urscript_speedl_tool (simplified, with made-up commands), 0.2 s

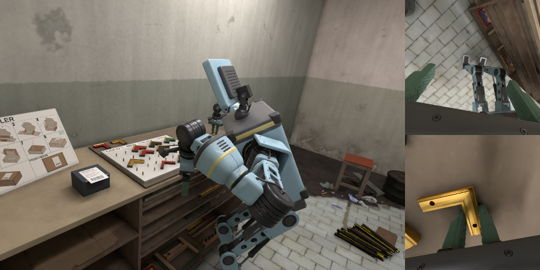R 159 600 1740, 0 100 0, -87 0 49, 20. L -11 444 747, -1 97 26, -1 -26 97, 110. Base. Camera 1486, 4 34 94, 99 -11 0

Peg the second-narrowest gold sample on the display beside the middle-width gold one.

right: speedl(in_tool([0.000, 0.000, -0.017, 0.00, 0.00, 0.00]), a=5)
right: rq_move(255)
left: speedl(in_tool([0.000, 0.000, 0.000, 0.00, 0.00, 0.00]), a=5)
left: rq_move(0)
set_base([0.000, 0.000, 0.00])
